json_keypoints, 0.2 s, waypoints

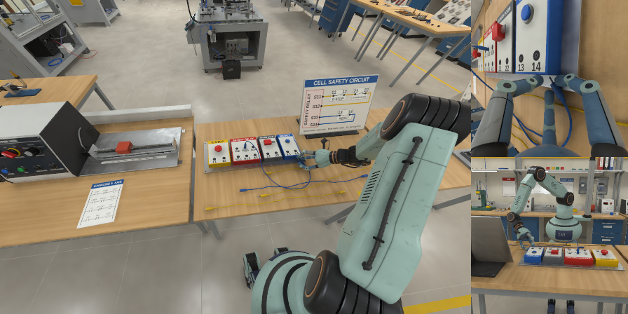R 466 -210 30, 47 57 -67, -42 -52 -74, 22, tips 0 -20 146, 16 9 145, -16 9 146. Base. Camera 45 200 715, 58 -8 -81, -14 -99 0
{"arm": {"points": [409.1, -278.5, 110.5, 474.7, -199.2, 45.3, 457.1, -221.1, 14.3], "thumb": [0.0, -20.0, 145.9], "index": [16.3, 8.8, 145.5], "middle": [-15.9, 8.8, 145.7]}, "base": [0.0, 0.0, 0.000]}

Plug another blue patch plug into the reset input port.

{"arm": {"points": [407.0, -286.3, 120.5, 476.9, -201.6, 62.9, 450.6, -234.4, 16.7], "thumb": [0.0, -31.0, 146.9], "index": [26.3, 15.8, 146.5], "middle": [-26.9, 15.8, 146.7]}, "base": [0.0, -0.1, 0.000]}
